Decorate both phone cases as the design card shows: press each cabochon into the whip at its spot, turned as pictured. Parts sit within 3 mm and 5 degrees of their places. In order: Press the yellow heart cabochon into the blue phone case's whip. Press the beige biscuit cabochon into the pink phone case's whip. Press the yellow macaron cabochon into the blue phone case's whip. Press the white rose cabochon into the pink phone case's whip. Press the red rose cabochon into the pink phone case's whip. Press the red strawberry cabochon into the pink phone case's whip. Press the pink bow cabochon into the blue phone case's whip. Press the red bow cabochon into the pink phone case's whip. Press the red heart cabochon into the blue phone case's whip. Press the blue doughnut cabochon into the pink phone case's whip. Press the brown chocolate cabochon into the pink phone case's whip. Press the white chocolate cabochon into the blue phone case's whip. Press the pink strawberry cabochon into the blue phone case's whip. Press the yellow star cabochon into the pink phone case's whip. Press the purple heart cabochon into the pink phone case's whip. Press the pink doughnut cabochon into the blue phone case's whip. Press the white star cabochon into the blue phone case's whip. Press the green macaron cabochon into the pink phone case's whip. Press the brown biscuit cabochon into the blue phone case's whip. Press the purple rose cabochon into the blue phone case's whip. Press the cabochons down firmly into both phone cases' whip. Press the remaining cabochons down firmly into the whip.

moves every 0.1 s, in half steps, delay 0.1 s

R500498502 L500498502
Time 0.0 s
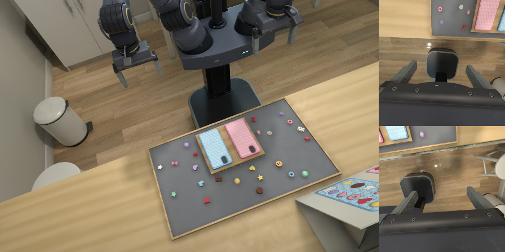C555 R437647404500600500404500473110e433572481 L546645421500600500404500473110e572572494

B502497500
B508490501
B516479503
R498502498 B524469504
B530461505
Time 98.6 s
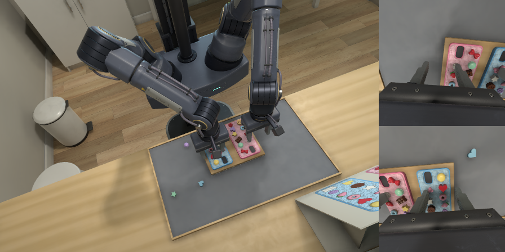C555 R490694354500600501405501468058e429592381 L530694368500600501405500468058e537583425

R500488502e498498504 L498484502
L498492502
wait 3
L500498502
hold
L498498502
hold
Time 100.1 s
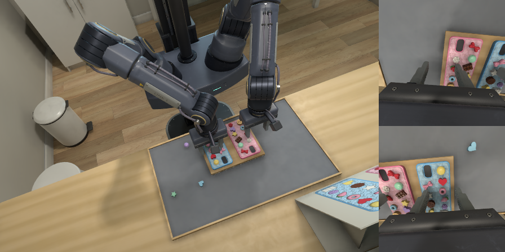C555 R488692360500600500405501468058e428589384 L528692374500600501405500468058e537580430

R500514502 L500512502500502500500
R500512500 L500512500
R500496502 L500496502
R498482506 L498484506
R492482526 L488484528
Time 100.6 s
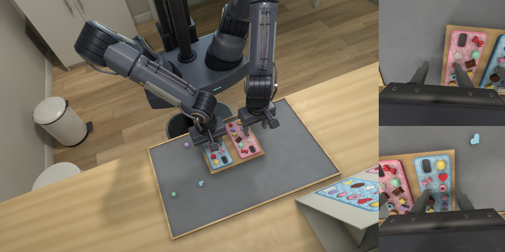C555 R488694361500600501405501468058e428589384 L528693374500600500405500469058e537580430

R484492544 L480494548
R486500538 L484502540
R492506516 L494508518
R500512502 L500514502
R500512500 L500512500
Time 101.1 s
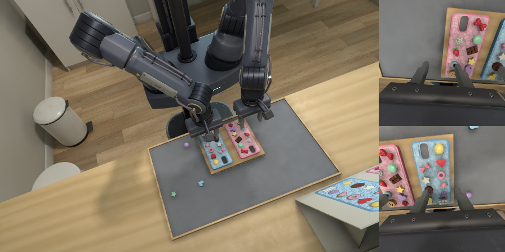C555 R486693367500600500405501468058e427587386 L525693381500600500405500469058e536578433

R500498502 L500496502
R498486506 L498482506
R492484528 L492482526
R484492550 L486492546
R488502542 L488502538
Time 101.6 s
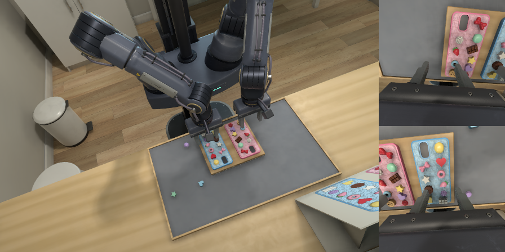C555 R485692370500600501405501468058e425584389 L524692384500600500405500469058e536576437

R496510518e500504496 L494506516
R500514500e504510486 L500512502
R498512498e504508490 L502512500
R498496502 L500498502
R494482504 L494486502
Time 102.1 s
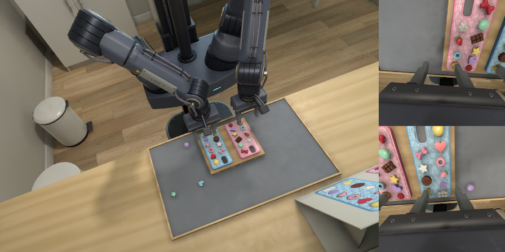C555 R484694374500600501405501468058e425585389 L523694387500600500405500469058e536576437

R470484498 L468486496
R444494494 L444494492
R454504494 L454502492
R482508498 L482508498
R500512502 L500512500
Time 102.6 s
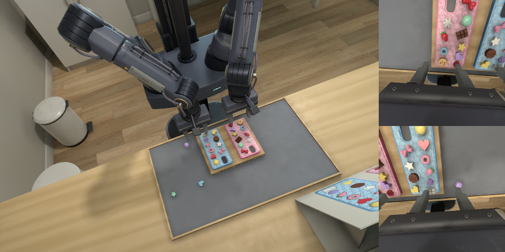C555 R475693373501600501405501468058e419583392 L515693386500600501405500469058e531576435

R502510502 L502512502
R500496502 L500498504
R500482498 L502484500
R502484480 L506484482
R504494466 L510492468
